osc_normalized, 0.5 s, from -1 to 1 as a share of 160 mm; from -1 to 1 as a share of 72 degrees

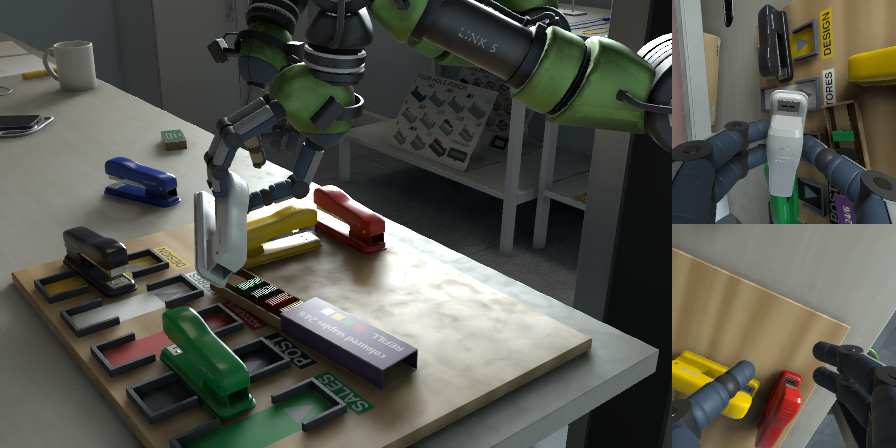R 384 -276 856, 0 0 -100, -87 -49 0, 47, tips 0 -33 145, 12 32 147, -12 31 147. L 524 -116 881, 65 -27 -71, -70 14 -70, 20, tips 0 19 145, 12 -18 147, -12 -18 146. Camera 873 525 1160, -54 -74 -40, -80 59 -1

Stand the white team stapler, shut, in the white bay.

[0.000, -0.003, 0.001, 0.000, 0.000, 0.000, 0.25, 0.000, 0.000, 0.000, 0.000, 0.000, 0.000, 0.000, 0.000, 0.000, 0.209, -0.149, -0.129, 0.361, -0.037, -0.395, 0.92, 0.000, 0.000, 0.000, 0.000, 0.000, 0.000, 0.000, 0.000, 0.000]
